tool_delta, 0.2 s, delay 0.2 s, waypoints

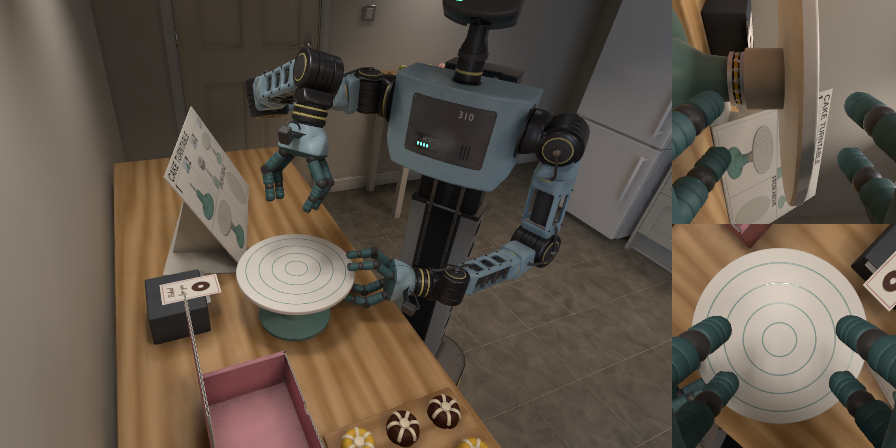R -46 397 653, -14 93 -33, -92 0 38, 56, tips 19 -36 130, 19 36 131, -19 36 131, -19 -36 131. L 74 582 661, -100 -7 -5, 7 -100 -1, 66, tips 19 41 131, 19 -41 131, -19 -41 131, -19 41 131. Base. Camera 696, 4 56 82, 100 -8 0

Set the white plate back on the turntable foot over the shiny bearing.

R500500500500500500501t500500500i500500500m500500500r500500500 L499523446512499501501t500500500i500501500m500501500r500500500 B501500500
